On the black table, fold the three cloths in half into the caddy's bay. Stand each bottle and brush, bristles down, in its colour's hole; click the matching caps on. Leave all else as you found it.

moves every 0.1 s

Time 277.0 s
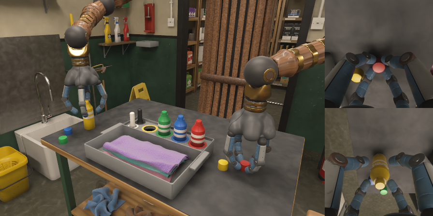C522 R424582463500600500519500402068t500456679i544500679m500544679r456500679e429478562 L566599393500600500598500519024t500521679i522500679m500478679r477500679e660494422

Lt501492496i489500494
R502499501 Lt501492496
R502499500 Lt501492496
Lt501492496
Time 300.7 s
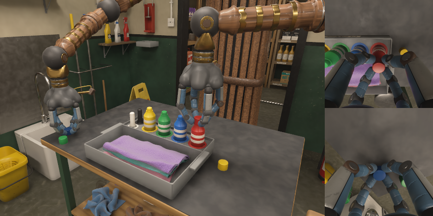C522 R408599450500600500465500407022t500481679i521500678m501522678r479500678e439486541 L532569412500600500598500519027t500523679i523499679m501476679r477500679e635486413

Lt500502499i502500499m500498499r498500499
Lt500507500i506500500m500494500r493500500
Li507500500r492500500
Li504500501r495500501
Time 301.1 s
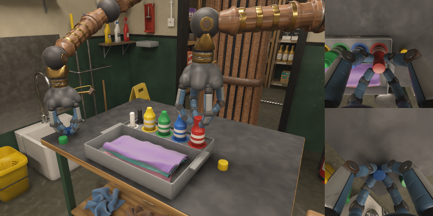C522 R408599450500600500465500407022t500481679i521500678m501522678r479500678e439486541 L532570412500600500598500519038t500529678i529499678m501471679r470500678e635486413

Lr499500501
hold
Rt501522487m499468480 Lm499500500
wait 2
L501494501
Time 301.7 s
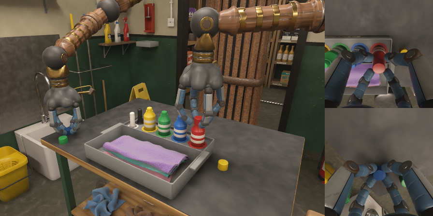C522 R408599450500600500465500407022t500481679i521501678m501522678r479500678e439486541 L532569412500600500598500519040t500530679i530499679m500470679r470500679e635486413

L501489501e498493496
L502483500
L504480497
L512484490502497502500
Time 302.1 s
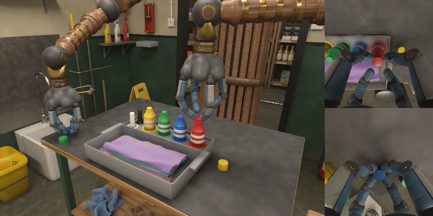C522 R408599450500600500465500407022t500481679i521501678m501522678r479500678e439486541 L533562411499600500598500520040t500530678i530499679m500470679r470500679e636482411

L522491482503493503500
L528496476504491504500e531502505
L529500474504490505500e532503507
L530503474504490505500e531506509
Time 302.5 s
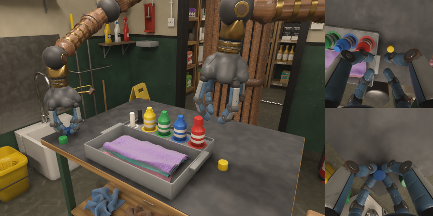C522 R408598450500600500464500407022t500481679i521501678m501522678r479500678e439486541 L544561400493600505594505533040t500530678i530499679m500470679r470500679e650483414

L528506476504490504500e526508510
L520515483502493502500e515510509
L511525491501497501500e503512507
L503531497e496513506
